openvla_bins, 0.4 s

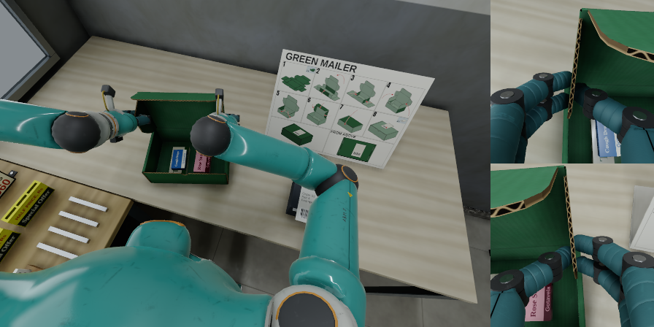R -62 -119 644, 0 -30 95, 100 3 1, 0, tips 0 -6 144, 12 8 146, -12 9 146. L -296 -127 644, 3 -30 95, 100 3 -2, 0, tips 0 7 144, 12 -6 146, -12 -8 146. Base. Camera 706, 1 -47 -88

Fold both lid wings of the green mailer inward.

129 128 128 128 125 121 0 128 112 137 128 142 134 128 145 136 127 128 128 128 131 134 0 128 145 138 128 115 134 128 112 136 128 128 128
